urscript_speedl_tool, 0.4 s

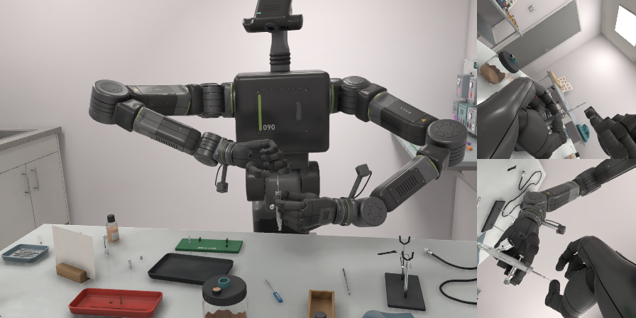R 74 273 948, 30 9 -95, 95 -4 30, 6, tips 18 32 107, 18 62 107, 6 43 72, -10 41 64, -22 39 58. L 67 325 937, -89 -17 42, 42 3 91, 0, tips 18 -35 106, 19 -55 108, 7 -45 62, -11 -43 55, -23 -42 51. Base. Camera 502, -1 24 97, 100 4 0

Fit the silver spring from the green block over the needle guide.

speedl(in_tool([0.001, -0.001, -0.001, 0.00, 0.00, 0.00]), a=5) # right
rq_move(235) # right
set_thumb([0.000, -0.003, 0.000]) # right
set_index([0.000, 0.000, 0.000]) # right
set_middle([0.000, 0.000, 0.000]) # right
set_ring([0.000, 0.000, 0.000]) # right
set_little([0.002, -0.001, 0.001]) # right
speedl(in_tool([0.000, 0.000, 0.001, 0.00, 0.00, 0.00]), a=5) # left
rq_move(255) # left
set_thumb([0.000, 0.000, 0.000]) # left
set_index([0.000, 0.000, 0.000]) # left
set_middle([0.000, 0.000, 0.000]) # left
set_ring([0.000, 0.000, 0.000]) # left
set_little([0.000, 0.000, 0.000]) # left
set_base([0.000, 0.000, 0.000])
